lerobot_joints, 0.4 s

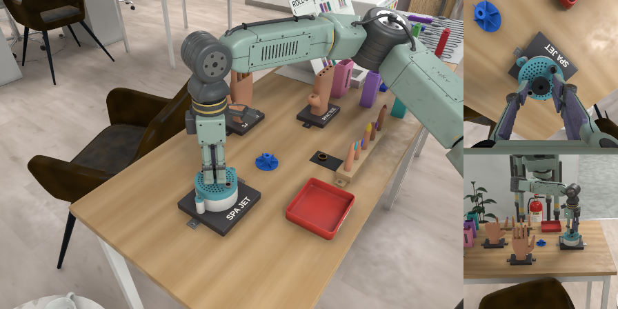R joints 44 110 -85 95 110 -93 24, 737 57 106, 0 0 -100, -48 88 0, 42. Torso joints 600. Base. Camera 462 513 579, 35 -69 -64, -90 -44 -3
{"j1.pos": 44.0, "j2.pos": 109.6, "j3.pos": -84.9, "j4.pos": 95.5, "j5.pos": 109.9, "j6.pos": -92.9, "j7.pos": 24.0, "grip.pos": 35, "t1.pos": 599.6, "forward.pos": 0.0, "left.pos": 0.0, "turn_left.pos": 0.0}

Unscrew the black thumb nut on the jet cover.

{"j1.pos": 44.0, "j2.pos": 110.4, "j3.pos": -85.6, "j4.pos": 95.4, "j5.pos": 110.6, "j6.pos": -92.4, "j7.pos": 75.4, "grip.pos": 35, "t1.pos": 600.4, "forward.pos": 0.0, "left.pos": 0.0, "turn_left.pos": 0.0}
